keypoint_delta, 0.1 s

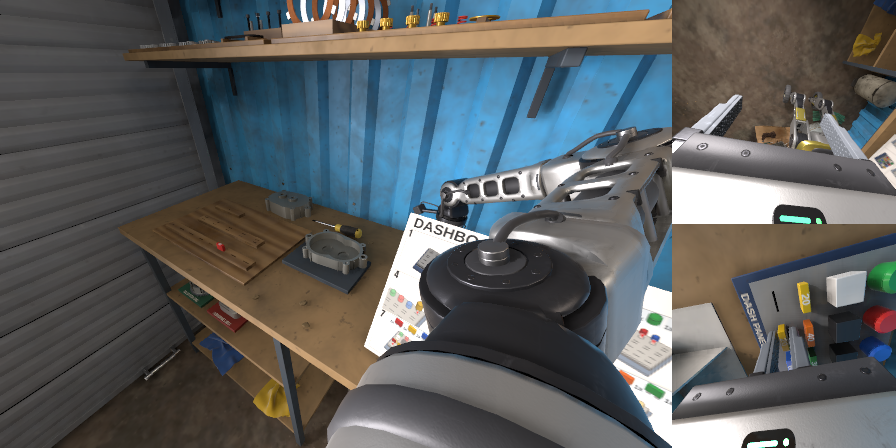R 280 449 520, 0 100 0, 55 0 84, 16. L -413 154 -186, 0 100 0, 53 0 85, 110. Base. Head -58 32. Camera 508, 0 53 85, 100 0 0

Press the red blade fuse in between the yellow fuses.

R500493500496500494504500506 L500500500 B500500500 E501500
